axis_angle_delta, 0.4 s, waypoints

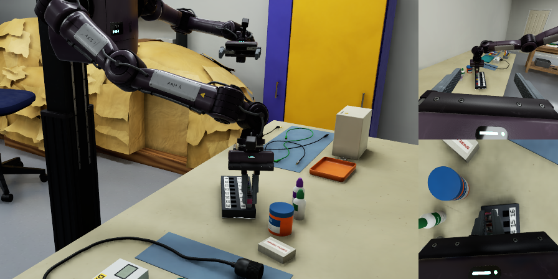R 681 -289 49, 11 -28 -95, -93 -37 0, 12. L 482 172 332, 24 -97 -8, -97 -24 -1, 110. Camera 965 -1260 555, -36 87 -33, 92 38 2

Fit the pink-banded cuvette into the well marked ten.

right position: -0.4 0.5 4.2; rotation: 0.72 -0.69 0.04 0.1; gripper: 0.8
left position: 0.0 0.0 0.0; rotation: 0.71 -0.61 0.36 0.1
